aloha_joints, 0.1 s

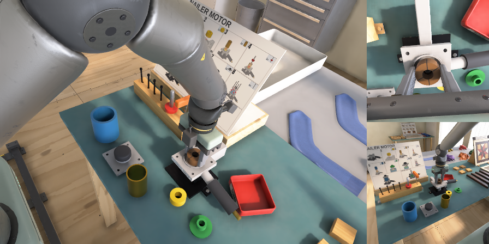R joints 30 41 30 107 -31 40 18, 535 -56 912, -1 0 -100, 0 -100 0, 43. Torso joints 574. Camera 200 -342 1474, 49 51 -71, 78 -62 9
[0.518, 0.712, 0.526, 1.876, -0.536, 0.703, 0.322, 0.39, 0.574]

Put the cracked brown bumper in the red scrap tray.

[0.518, 0.711, 0.526, 1.876, -0.535, 0.704, 0.321, 0.30, 0.574]
